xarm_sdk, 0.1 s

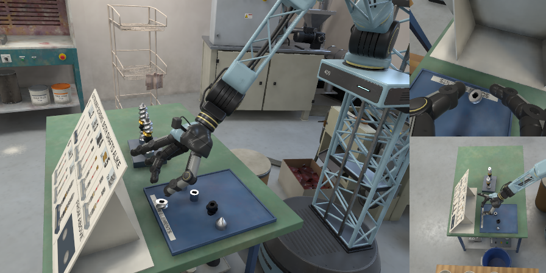R 880 324 85, 64 32 -70, 45 -89 1, 39, tips 0 -32 176, 30 125 157, 0 30 178, -30 122 160. Camera 948 927 532, -24 -86 -46, -97 24 6
arm.set_servo_cartesian([880.3, 324.4, 85.2, 179.3, -45.3, 27.3])
arm.set_gripper_position(219)
arm.move_thumb(0.0, -32.4, 175.7)
arm.move_index(30.3, 124.6, 157.1)
arm.move_middle(0.0, 30.2, 178.3)
arm.move_ring(-30.3, 121.8, 159.6)

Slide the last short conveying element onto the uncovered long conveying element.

arm.set_servo_cartesian([881.2, 325.1, 80.6, 179.5, -45.5, 27.1])
arm.set_gripper_position(220)
arm.move_thumb(0.0, -32.7, 175.7)
arm.move_index(30.3, 124.7, 157.3)
arm.move_middle(0.0, 30.0, 178.4)
arm.move_ring(-30.3, 125.9, 155.5)
